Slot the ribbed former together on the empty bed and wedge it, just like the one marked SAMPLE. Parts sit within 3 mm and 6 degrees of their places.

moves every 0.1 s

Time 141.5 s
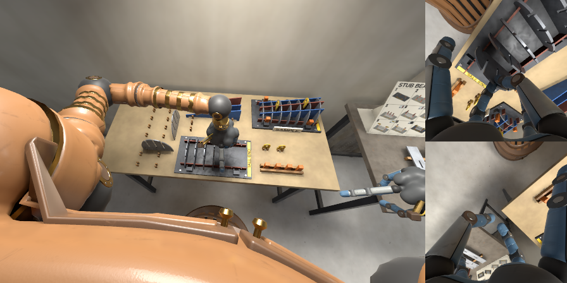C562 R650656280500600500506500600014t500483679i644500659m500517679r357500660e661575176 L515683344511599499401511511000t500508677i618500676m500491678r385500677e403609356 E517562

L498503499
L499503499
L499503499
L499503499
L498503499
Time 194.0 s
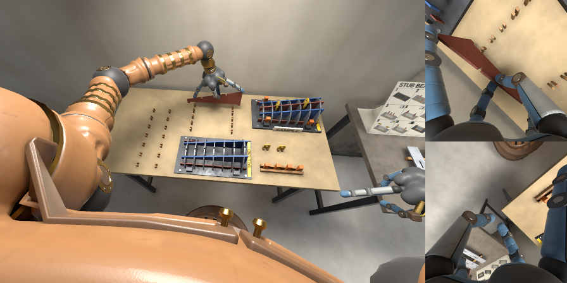C562 R650655279500600500506500600014t500483679i644500659m500517679r357500660e660575175 L509687430524597499492500400000t500510678i641500661m500493678r359500661e415605362 E517562

L498437497e490470508
L498437493t500473480i492500506r508500506e490471507
L499446477e484479501
L499459459e477487495
L499477445e475498490
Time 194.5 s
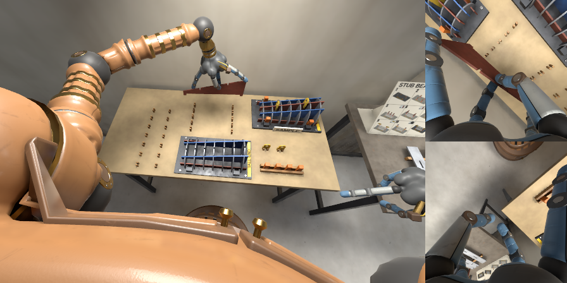C562 R650655279500600500506500600014t500483679i644500659m500517679r357500660e660575175 L509661418524597500492501400000t500510678i636499666m499493678r365500666e405592363 E517562

L498491438i492501505m502537468r508501505e477505488
L499497435i492500505r508500505e478507487
L499497435i492500505r508500505e482508488
L499497436i492500505r508500505e484509488
L499498436i491500505r509500505e486509489
